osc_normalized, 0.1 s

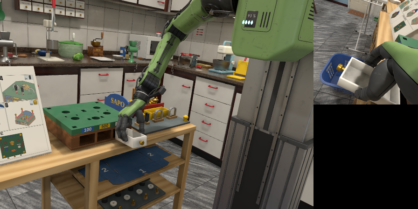R 233 -331 852, 1 32 -95, 100 -2 1, 52, tips 15 13 124, 24 79 125, 6 80 125, -10 43 55. Base. Camera 716 351 1225, -62 -73 -28, -78 62 12

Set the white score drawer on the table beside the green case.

[-0.001, -0.014, -0.006, -0.006, -0.001, 0.000, 0.23, 0.000, 0.000, 0.000, 0.000, 0.000, 0.000, 0.000, 0.000, 0.000, 0.000, 0.000, 0.000, 0.000, 0.000, 0.000]
